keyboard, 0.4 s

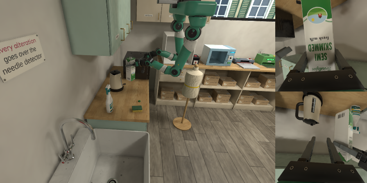R 6 488 1425, -88 47 -4, 5 1 -100, 40. L -69 482 1321, -75 34 57, -61 0 -79, 67. Base. Camera 860, 1 51 86, 100 -3 0

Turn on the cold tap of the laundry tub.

L> x10 B 23 115 4.7
